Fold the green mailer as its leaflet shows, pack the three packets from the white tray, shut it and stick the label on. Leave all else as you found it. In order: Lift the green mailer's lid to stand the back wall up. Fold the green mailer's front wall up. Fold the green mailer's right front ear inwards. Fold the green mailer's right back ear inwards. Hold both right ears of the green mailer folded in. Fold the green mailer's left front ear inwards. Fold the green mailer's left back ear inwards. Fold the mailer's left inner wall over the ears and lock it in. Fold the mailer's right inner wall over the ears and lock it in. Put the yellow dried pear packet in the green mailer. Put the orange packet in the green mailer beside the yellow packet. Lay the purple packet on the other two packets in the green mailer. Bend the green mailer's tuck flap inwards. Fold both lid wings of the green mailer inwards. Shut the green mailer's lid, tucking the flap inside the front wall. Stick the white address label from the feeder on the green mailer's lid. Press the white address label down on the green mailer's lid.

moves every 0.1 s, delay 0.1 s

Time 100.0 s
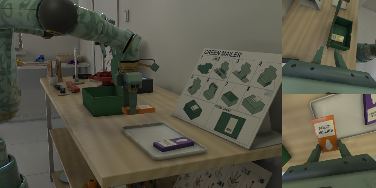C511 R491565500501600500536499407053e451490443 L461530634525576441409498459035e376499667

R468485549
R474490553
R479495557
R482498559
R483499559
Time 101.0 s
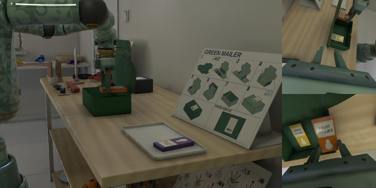C511 R463559560500600499536499407053e464486490 L461530634525576441409498459035e376498667

R492539522
R496542511
R499537504
R500527500
R500515499
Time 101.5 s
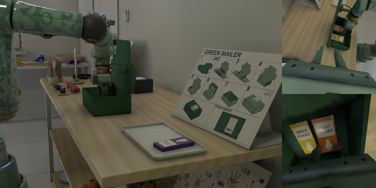C511 R459578571500600500536500407053e461499503 L461530634525576441409498459035e376498667

R500506499
hold
hold
R500501499500500499511
hold
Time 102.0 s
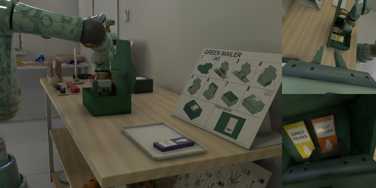C511 R459582571500600500536500407054e461502503 L461530634525576441409498459035e375498667

hold
hold
R500496499
R500479499
R501460499
R502451493
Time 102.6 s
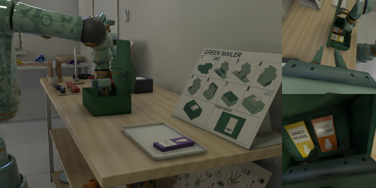C511 R459581571500600500536500407064e461500502 L461530634525576441409498459035e376499667

R506452483
R516463469
R526476456
R529486447500499500500
R528493442500498499500
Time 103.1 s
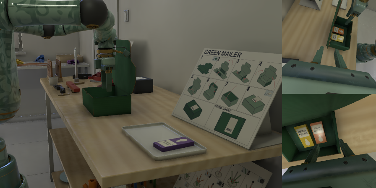C511 R467558559501600501536500407064e464486488 L461530634525576441409498459035e375499667

R525497437500498498500
R522499435501497497500
R521500435501497497500
R524502437500497497500
R531505441500497498500
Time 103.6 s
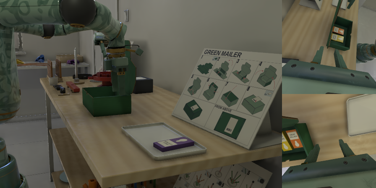C511 R481556527505600503541501409064e458487457 L461530634525576441409498459035e375499667

R537507445500497500500
R540509446499498500500
R540509447499498500500
R540509447
R540509447500498499500
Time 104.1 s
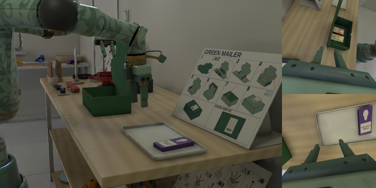C511 R501560497506600504545501411064e450490442 L461530634525576441409498459035e375499667

R541509448500498499500e503504504
R539510450499498499500
R531514459
R519518470
R509512484
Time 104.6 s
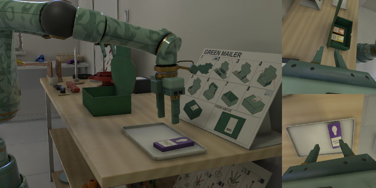C511 R520565473506600504548501412064e452494445 L461530634525576441409498459035e375499667

R503504495
hold
hold
R500500500500499500500
hold
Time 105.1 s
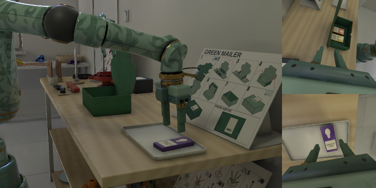C511 R524569467506600503548500412064e453496446 L461530634525576441409498459035e375499667

R500507500500500500500
R500521500
R500528500500501500500
R500526500
R499517500
